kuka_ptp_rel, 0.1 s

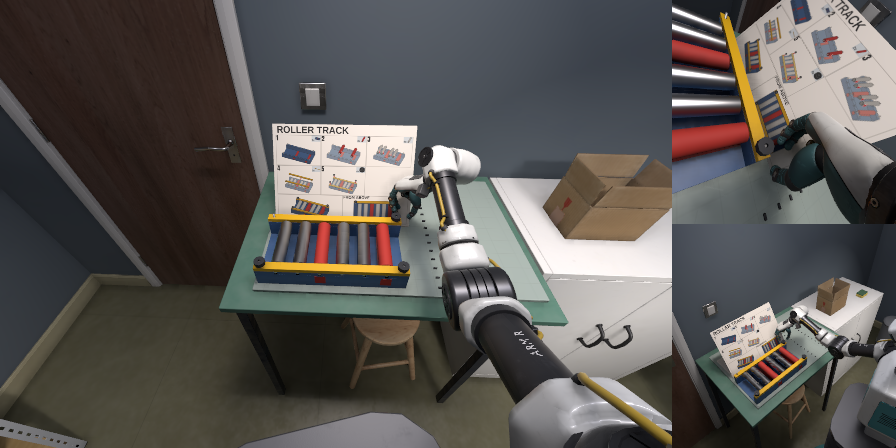R joints 46 19 61 37 -80 -38, 632 -337 96, 0 1 -100, 86 51 0, 33, tips 15 23 124, 24 71 125, 6 70 125, -10 40 66, -21 39 59. Torso joints 448. Base. Camera 74 -23 653, 69 -14 -71, -20 -98 0

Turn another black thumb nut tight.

PTP_REL {A1 -1.86, A2 -1.25, A3 3.69, A4 -1.26, A5 -1.01, A6 1.91}
GRIP(32.9)
